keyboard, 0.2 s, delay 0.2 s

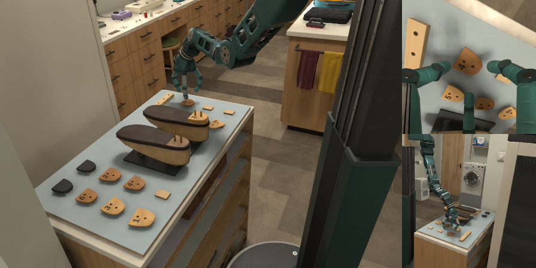R -87 587 1175, 0 100 -1, 84 -1 -55, 66, tips 0 -41 152, 35 20 152, -36 21 152. Base. Camera 664, -3 57 82, 100 5 0

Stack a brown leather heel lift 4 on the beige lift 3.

> a1 f7 w1
